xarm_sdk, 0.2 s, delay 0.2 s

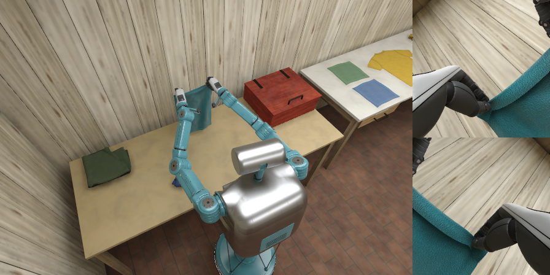R 788 -98 1265, 82 9 -57, 57 6 82, 1, tips 14 36 126, 17 52 126, 5 52 126. L 788 98 1266, 82 -8 -57, -56 6 -82, 0, tips 13 -35 125, 18 -49 125, 4 -50 127. Base. Camera -349 408 2299, 57 -24 -78, -43 -90 -4
right.set_servo_cartesian([788.0, -98.1, 1264.6, 124.7, 0.1, 96.2])
right.set_gripper_position(5)
right.move_thumb(14.1, 36.2, 125.8)
right.move_index(16.8, 52.0, 125.7)
right.move_middle(4.9, 51.6, 126.0)
left.set_servo_cartesian([787.6, 98.4, 1266.5, -124.5, 0.0, -95.7])
left.set_gripper_position(0)
left.move_thumb(13.4, -34.7, 125.1)
left.move_index(17.9, -49.1, 125.0)
left.move_middle(4.4, -49.6, 127.1)
base.move(0.0, 0.0, 0.0)

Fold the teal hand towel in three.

right.set_servo_cartesian([806.2, -98.4, 1262.5, 125.2, -0.1, 96.2])
right.set_gripper_position(0)
right.move_thumb(17.1, 61.7, 116.0)
right.move_index(19.3, 36.0, 119.9)
right.move_middle(5.0, 44.1, 122.2)
left.set_servo_cartesian([804.6, 99.4, 1265.3, -124.5, 0.0, -95.7])
left.move_thumb(16.7, -58.0, 116.6)
left.move_index(19.3, -36.6, 120.1)
left.move_middle(4.9, -40.3, 121.9)
base.move(0.1, -0.2, 0.0)
